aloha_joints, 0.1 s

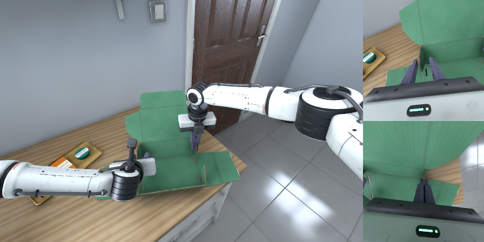R joints 85 15 -104 59 94 -74 42, 572 -113 832, -1 0 -100, 3 -100 0, 2. L joints 74 29 -111 109 14 -76 107, 547 107 834, 77 3 -64, 4 -100 0, 40. Torso joints 379. Base. Camera 153 -10 1356, 74 -9 -66, -12 -99 0
[1.296, 0.503, -1.945, 1.898, 0.241, -1.319, 1.862, 0.31, 1.482, 0.259, -1.821, 1.032, 1.644, -1.294, 0.741, 0.02, 0.379, 0.000, 0.000, 0.000]

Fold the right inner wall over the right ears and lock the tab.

[1.295, 0.502, -1.947, 1.897, 0.236, -1.321, 1.864, 0.34, 1.482, 0.263, -1.821, 1.041, 1.639, -1.286, 0.748, 0.00, 0.379, 0.000, 0.000, 0.000]
